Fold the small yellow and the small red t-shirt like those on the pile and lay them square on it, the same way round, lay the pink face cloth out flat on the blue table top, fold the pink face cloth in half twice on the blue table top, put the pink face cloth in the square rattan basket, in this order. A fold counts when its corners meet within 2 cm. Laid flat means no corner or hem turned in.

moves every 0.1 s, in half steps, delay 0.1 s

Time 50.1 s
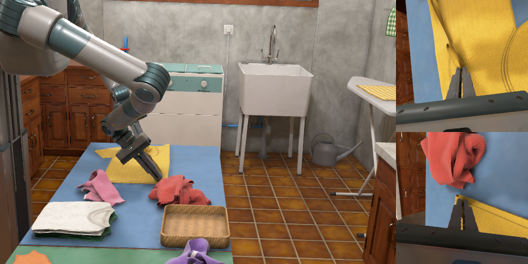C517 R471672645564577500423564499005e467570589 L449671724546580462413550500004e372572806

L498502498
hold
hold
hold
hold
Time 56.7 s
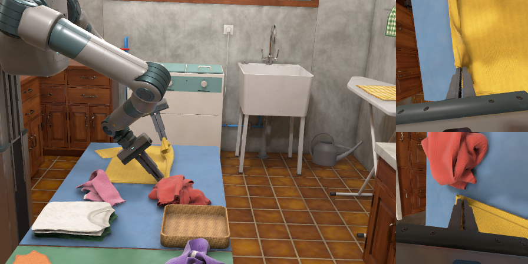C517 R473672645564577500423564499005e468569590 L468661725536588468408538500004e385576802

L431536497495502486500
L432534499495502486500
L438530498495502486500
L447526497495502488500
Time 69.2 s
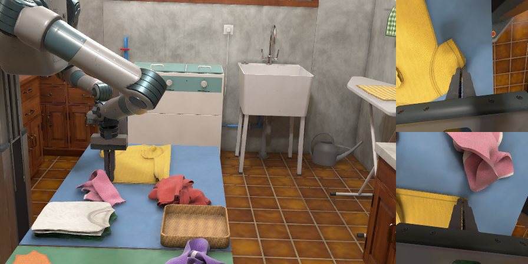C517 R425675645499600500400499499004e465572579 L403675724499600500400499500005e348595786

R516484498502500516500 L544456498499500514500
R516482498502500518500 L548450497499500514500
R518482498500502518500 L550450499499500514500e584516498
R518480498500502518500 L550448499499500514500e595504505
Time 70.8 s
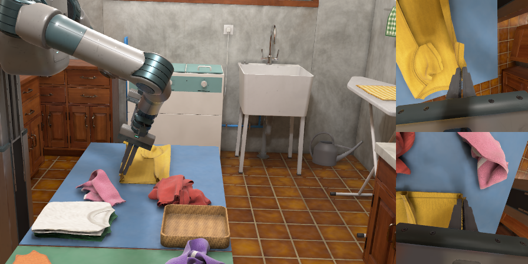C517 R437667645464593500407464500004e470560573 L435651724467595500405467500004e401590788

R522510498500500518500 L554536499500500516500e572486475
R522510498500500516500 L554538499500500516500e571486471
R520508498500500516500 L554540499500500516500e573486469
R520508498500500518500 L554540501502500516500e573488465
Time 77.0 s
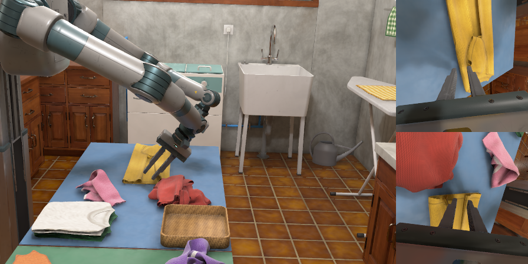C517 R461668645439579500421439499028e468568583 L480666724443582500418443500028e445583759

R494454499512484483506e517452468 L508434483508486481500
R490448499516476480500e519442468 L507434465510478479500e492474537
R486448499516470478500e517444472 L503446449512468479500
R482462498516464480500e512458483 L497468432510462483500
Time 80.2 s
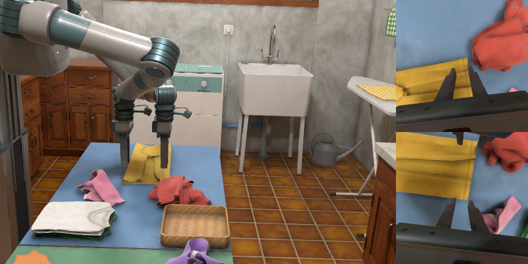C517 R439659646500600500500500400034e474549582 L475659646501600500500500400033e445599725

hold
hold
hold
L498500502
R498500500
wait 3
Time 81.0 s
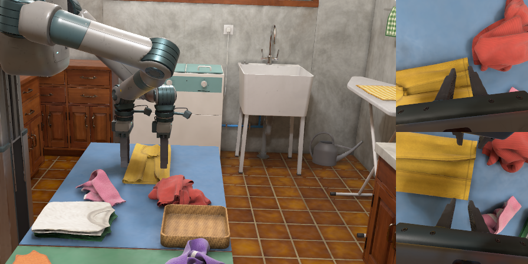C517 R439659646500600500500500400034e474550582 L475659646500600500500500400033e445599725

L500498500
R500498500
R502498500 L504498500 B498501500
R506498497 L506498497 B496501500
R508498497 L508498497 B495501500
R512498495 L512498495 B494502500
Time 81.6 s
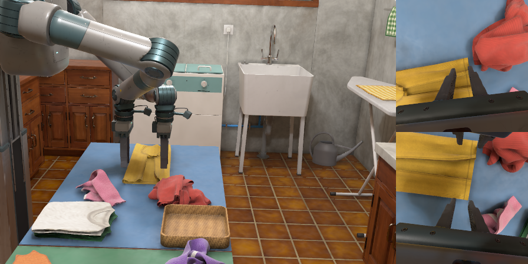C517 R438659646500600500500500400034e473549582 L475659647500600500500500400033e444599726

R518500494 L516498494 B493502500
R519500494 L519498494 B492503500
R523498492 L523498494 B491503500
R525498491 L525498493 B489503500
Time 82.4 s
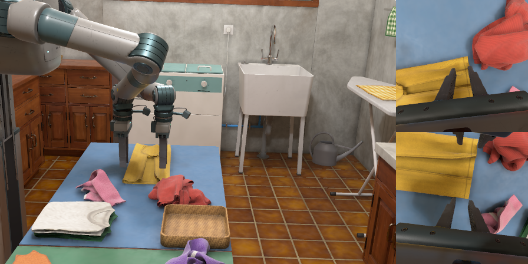C517 R438659646500600500500500400034e466546581 L474659647500600500500500400033e439597724

R537498488 L537498490 B485505500
R539498488 L539496488 B485505500
R539498488 L539498488 B485505500
R541498488 L541498486 B484505500
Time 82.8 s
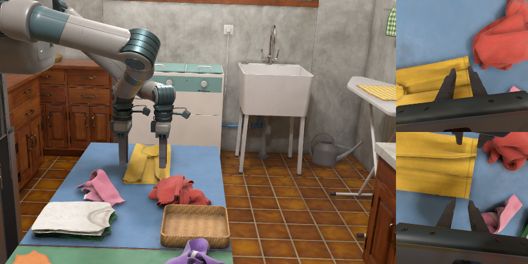C517 R437659646500600499500499400034e460543581 L474659647500600500500500400033e435594723

R543498488 L543498488 B484505500
R541498486 L541496488 B484504500
R541498488 L541498488 B484505500
R541500486 L541498488 B484505500
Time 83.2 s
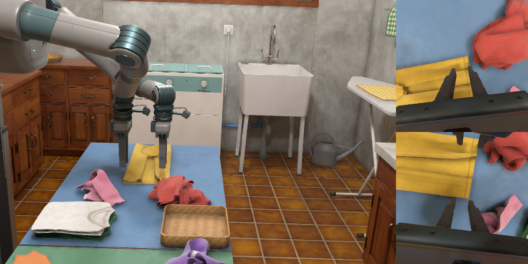C517 R437659646500600499500499400034e453541581 L474659647500600500500500400033e431592721

R541498488 L541498488 B484505500
R541498488 L541496488 B484504500
R539498488e501486492 L539498488 B485504500
R539498488 L537498488 B486504500
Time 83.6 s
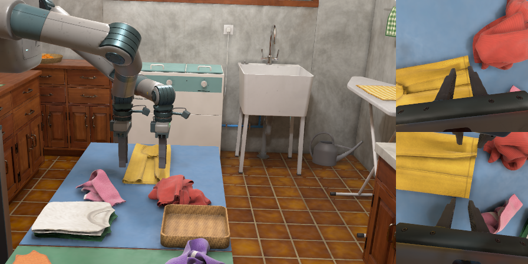C517 R437659646500600500500500400034e446540580 L473659647500600500500500400033e426589718

R537498488 L537498488 B487504500
R535498490 L535498490 B487504500
R531498491 L531498491 B488504500
R529498491 L527496491 B489504499
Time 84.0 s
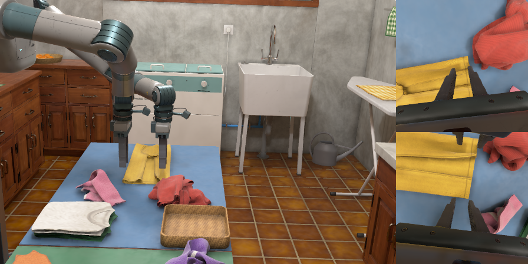C517 R437659646500600500500500400034e440538581 L474660647500600500500500400033e423586715

R525498491 L525496493 B490503500
R523498494 L523496492 B491503500
R521498494 L521498494 B493502500
R518498494 L518498496 B494502500
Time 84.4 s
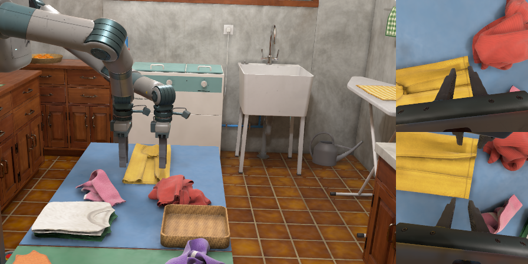C517 R438659646500600500500500400034e435537581 L474659647500600500500500400033e420583712

R514498497 L516498496 B495501500
R510498497 L510498497 B496501500
R506498499 L506496497
B499501500
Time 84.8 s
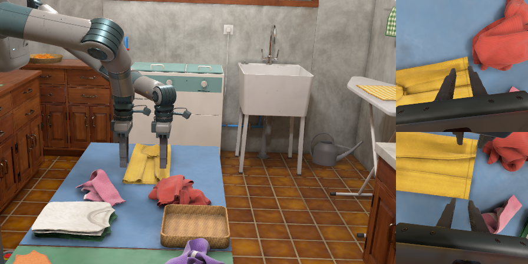C517 R438659646500600500500500400034e433537582 L474659646500600500500500400033e418582710

hold
hold
R498498500 L498498502
hold
hold
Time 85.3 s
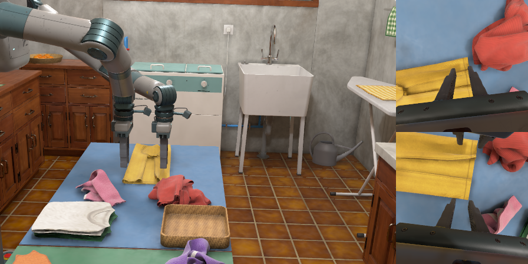C517 R438659646500600500500500400034e433537582 L475659647500600500500500400033e418582710

L496496500
R498496502
Re500504500 Le504506498
Re502508498 L498496502e506514501
Re501510494 Le508520503
Re501512492 Le511524505
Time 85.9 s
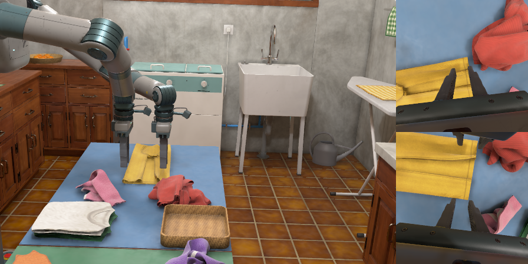C517 R438659646500600500500500400034e433537581 L475659646500600500500500400033e418582710

Re501514492 Le511528505
Re501514490 Le513532505
Re501516490 Le513534505
Re499516490 Le515534505
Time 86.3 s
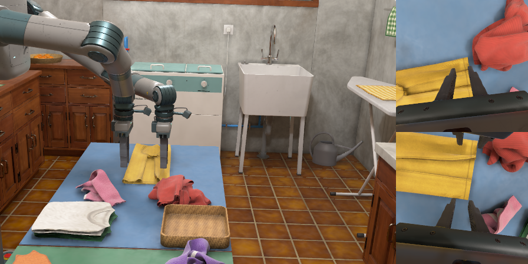C517 R438659646500600500500500400034e433539580 L475659647500600500500500400033e420587712

Re499516490 Le513534505
Re499518492 Le512532503
Re497516492 Le512530501
Re497516492 L498498500e510526501
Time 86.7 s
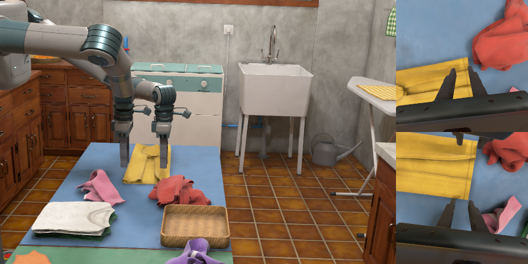C517 R438659646500600500500500400034e433541578 L475659647500600500500500400033e422593714

R498500500e497514494 Le510522499
Re498512496
R498500500e500510498 L498500502e506512497
hold
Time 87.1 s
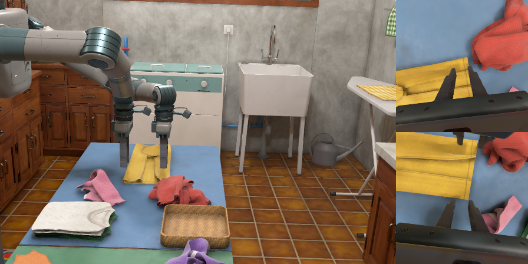C517 R438659646500600500500500400034e433543577 L475659646500600500500500400033e423597715

hold
hold
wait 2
R498504500 L498502500
R500508500 L498508500
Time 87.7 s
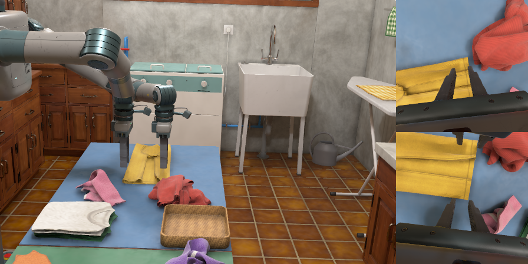C517 R438659646500600500500500400034e432543577 L475659647500600500500500400033e424598715

R504518500 L500518498
R506528499 L504528498
R508538499 L504538498
R508546497 L506544497
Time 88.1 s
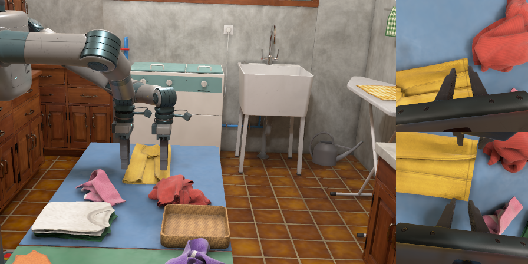C517 R439662646500600500500500400034e433545577 L475662646500600500500500400033e423599714

R506550497 L504550498
R504552500 L502550500
R500546502 L498546500
R500538502e498544500 L498538500
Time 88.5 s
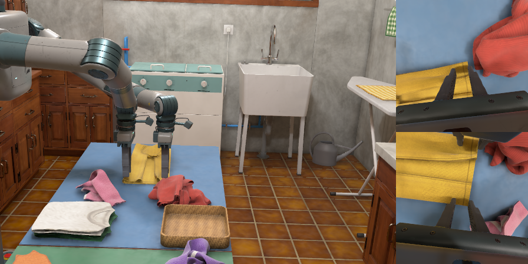C517 R440669645500600499500499400034e433551578 L476669646500600500500500400033e422601712

R498528502e495544490 L498528500
R498518500e495538488 L498518500
R498510500e495528486
Re497516494
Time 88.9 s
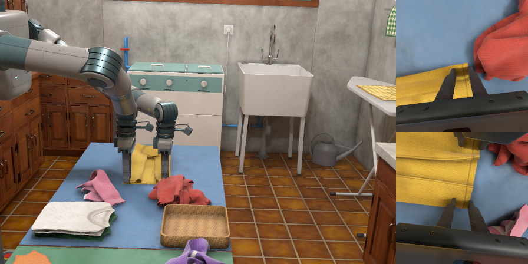C517 R440675646500600500500500400034e433557578 L476674645500600500500500400033e421602710

R498506500
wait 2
R498506502 L499506506
R499504506500500500494 L497506508500498500494
R497504508 L497506510
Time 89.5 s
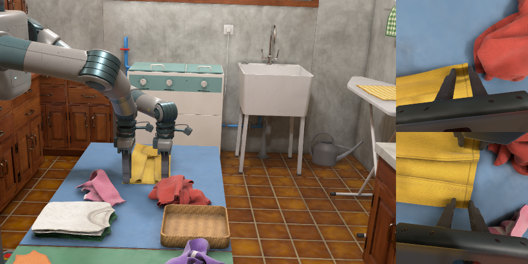C517 R441675646500600500500500400034e432559577 L476674645500600500500500400033e421602710

R497504510500500500493 L497506514500500500492
R497504512 L498506516
R497504512500500500493 L498506516500500500494
R497506512 L497506514
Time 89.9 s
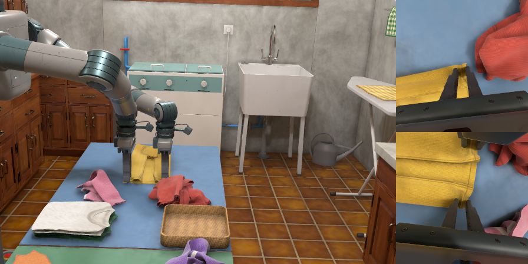C517 R441675647500600500500500400021e432559578 L476674646501600499500499400021e421603712

R497504510 L497506512502500502497
R497504508500498502493 L497506512502500502492
R497504506500498502493 L497506510502500502494
hold
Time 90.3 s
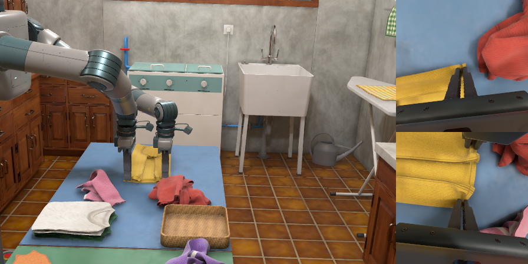C517 R441675648500600500500500400006e433559579 L476674648500600500500500400008e421603713

hold
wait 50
R497500506 L499500508
R497490510 L497492512
R496474519 L498476520
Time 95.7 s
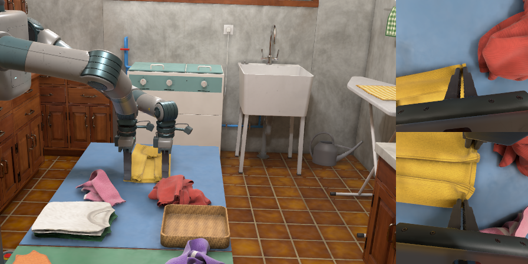C517 R441675649500600500501500400006e433559580 L476674648500600500500500400008e421603713

R496456524 L497456528
R497438532 L495436535
R496426539 L494424537
R496422541 L496420543
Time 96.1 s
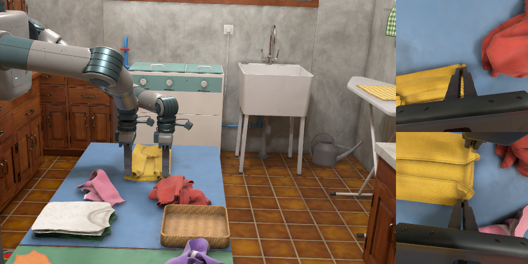C517 R441669652500600500501500400006e433556581 L476669652500600500500500400008e422601718

R496420545 L496422545
R497424549 L497424551e507480548
R497428553 L495428555498500500500
R498434559496500500500 L496432559496500500500
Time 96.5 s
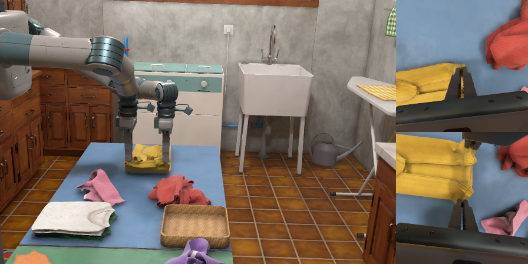C517 R440657659500600500501500400006e434548585 L476657659500600500500500400007e424598726

R496438563494500499500e505460570 L496438563494500501500e505474570
R495442569492500499500 L497442567492500501500e504466582
R497446571490500499500 L495448571490500501500e500468584
R495450575490500501500 L495450575490500501500
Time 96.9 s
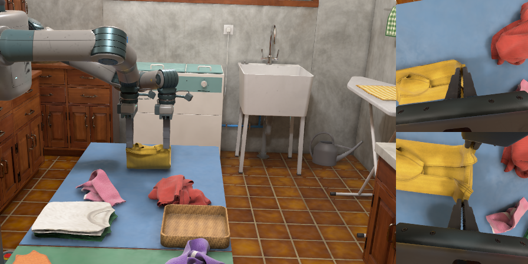C517 R440647668500600497501497400006e435542594 L476647668500600497500497400007e424594737

R497450575490500501500 L495452575490500501500
R496452577490500499500 L496452577490500501500
R495454575490500499500 L495452575490500501500e488464584
R495458567492500499500 L497456567490500501500e489462575
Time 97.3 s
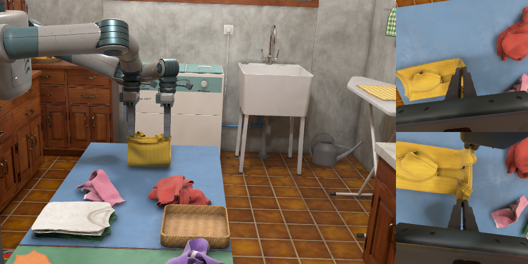C517 R440640680500600491501491400006e435537608 L475640680500600492500492400006e423591750

R495464555492500499500 L495464555492500501500
R496474541 L496474539494500501500
R496482524 L496480524
R499490512
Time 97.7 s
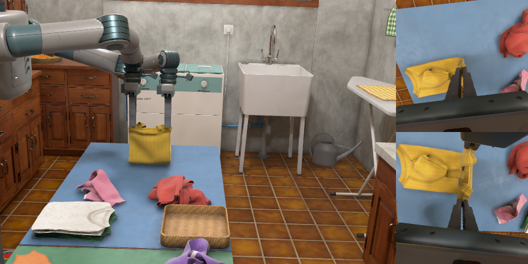C517 R440634690500599487501487401006e433535620 L475634690500599487500487401006e421586761

R498494504
hold
hold
hold
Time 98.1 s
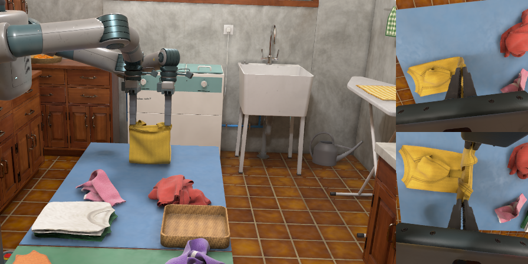C517 R440633692500599486501486401006e433535622 L475633691500599486500486401006e421586763

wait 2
R498498496 L498498496
R497498492 L497498494 B500502500
R497498490 L499498490 B500504500
R499498488 L499498488 B500505500
R499498486 L499498486 B500505500
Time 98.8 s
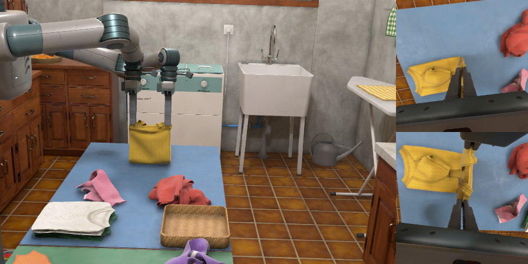C517 R440633692500599487501487401006e433535622 L475633692500599486500486401006e421586764

R498498482 L498498482 B500506500
R498498476 L498498476 B500507500
R497498474 L497498474 B500509500
R497498472 L497498472 B500510500
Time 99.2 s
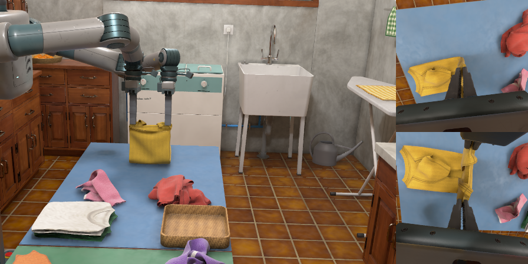C517 R440633692500599486501486401006e433534622 L475633692500599486500486401006e421586764

R497498470 L497498472 B500511500
R497498468 L497498468 B500511500
R499498466 L498496464 B500512500
R498498462 L498496462 B500513500
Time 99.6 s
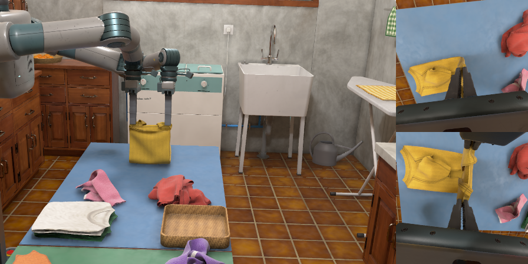C517 R440633692500599486501486401006e434534623 L475633692500599486500486401006e423586766

R498498460 L498498460 B500514500
R498498460 L498498460 B500515500
R498498458 L498498458 B500515500
R498498456498500500500 L498498456 B500515500
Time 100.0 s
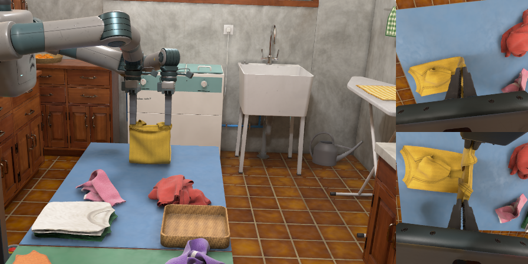C517 R440633692500599487501487401006e434533623 L475633692500599486500486401006e424586767

R497498454 L497498454 B500516500
R497498452e500494460 L497498452 B500517500
R497498452e498490460 L497498452 B500517500
R497498452 L497498452 B500517500
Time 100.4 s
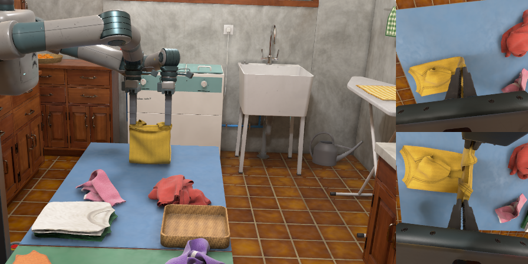C517 R440633692500599486501486401006e434532624 L475633692500599486500486401006e426585768

R497498450 L497498452 B500517500
R499498450 L497496450 B500517500
R497498450 L499496452 B500517500
R499498452 L497498450 B500517500
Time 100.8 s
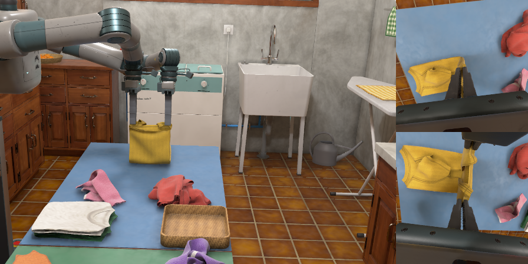C517 R440633692500599486501486401006e434530625 L475633692500599486500486401006e428585770

R497498452 L497498452 B500517500
R497498454 L497498452 B500516500
R497498454 L497498454 B500516500
R497498454 L497498454 B500516500
